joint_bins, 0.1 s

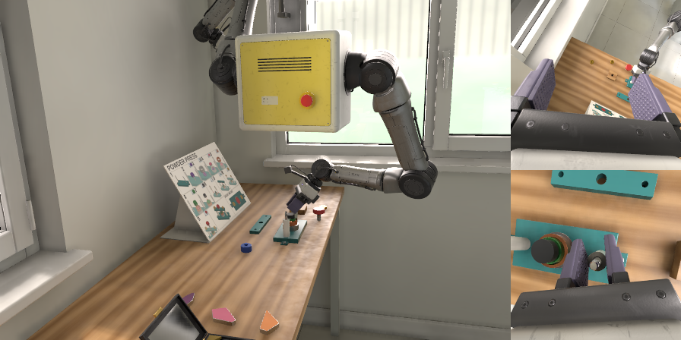R joints 19 22 -79 112 -133 59 -40, 182 78 74, -26 60 -75, 91 40 0, 23. L joints 150 -5 125 113 -111 -100 37, 419 360 615, 33 -75 -57, -91 -40 0, 94. Torso joints 534. Base. Camera -1312 -434 620, 89 39 -25, 39 -92 -4

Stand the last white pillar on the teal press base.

128 128 128 128 128 128 128 87 128 128 128 128 128 128 128 255 128 128 128 128
